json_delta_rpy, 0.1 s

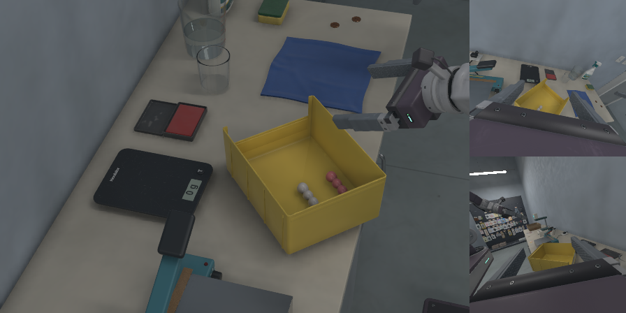R 417 -224 313, 34 94 -7, 94 -34 1, 110. L 407 218 382, 80 -34 -50, -28 -94 18, 110. Camera 289 1208 1209, 23 -68 -70, -96 -29 -4

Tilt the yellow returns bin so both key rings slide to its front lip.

{"right": {"position": {"x": -0.5, "y": -0.4, "z": 0.1}}, "left": {"position": {"x": 5.6, "y": 2.4, "z": -10.8}, "rotation": {"roll": 1.1, "pitch": 1.0, "yaw": -1.5}, "grip": 0.84}}
